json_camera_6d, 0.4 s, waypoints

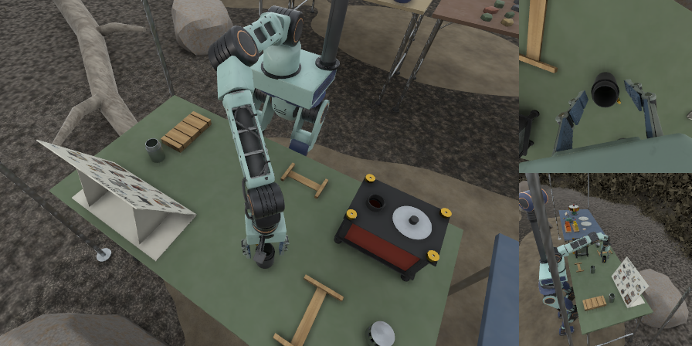R 16 226 825, 1 60 80, -100 8 -5, 84. Base. Camera 866, 0 -60 -80
{"arm": {"position": [0.016, 0.226, 0.825], "rotation": [0.094, 0.798, -0.595, -0.996, 0.082, -0.047], "gripper": 0.084}, "base": [0.000, 0.000, 0.000]}

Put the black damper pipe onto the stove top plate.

{"arm": {"position": [0.015, 0.230, 0.833], "rotation": [0.093, 0.797, -0.597, -0.996, 0.081, -0.047], "gripper": 0.084}, "base": [0.000, 0.000, 0.000]}
